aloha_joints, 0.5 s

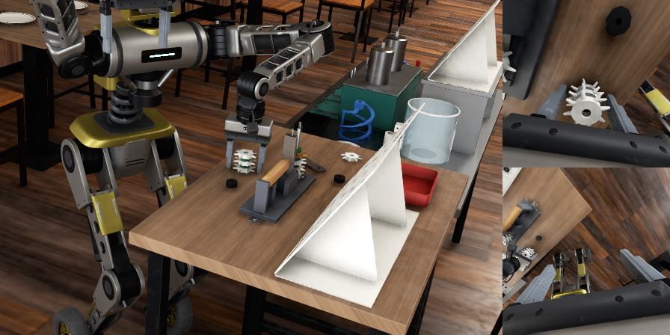R joints 152 25 -137 59 -39 110 -161, 445 -260 365, 0 0 -100, 0 -100 0, 110. L joints 106 29 -109 109 -80 75 30, 394 83 13, 0 0 -100, -72 -69 0, 66. Torso joints 319. Base. Camera 1618 -905 741, -70 58 -42, 60 80 10
[1.846, 0.512, -1.894, 1.910, -1.398, 1.316, 0.529, 0.60, 2.659, 0.437, -2.388, 1.027, -0.681, 1.923, -2.802, 1.00, 0.319, 0.000, 0.000, 0.000]

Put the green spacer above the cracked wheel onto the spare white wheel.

[1.899, 0.524, -1.846, 1.904, -1.331, 1.378, 0.510, 0.60, 2.660, 0.438, -2.388, 1.028, -0.681, 1.923, -2.802, 1.00, 0.319, 0.000, 0.000, 0.000]
